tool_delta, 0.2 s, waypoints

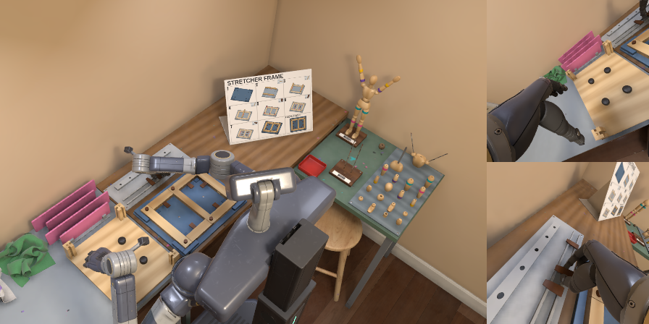R -224 1548 1236, -10 99 8, 63 0 78, 4, tips 15 32 124, 16 58 125, 7 44 68, -10 40 60, -21 39 54. L -305 1368 698, 0 100 0, 76 0 -64, 96, tips 15 12 123, 21 -106 124, 4 -106 125, -13 -107 122, -28 -104 102. Base. Camera 1571, 7 76 65, 100 -9 0

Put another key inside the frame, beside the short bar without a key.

R484492481502497481496t502515494i503484494m500500498r500501498l500500499 L500500500
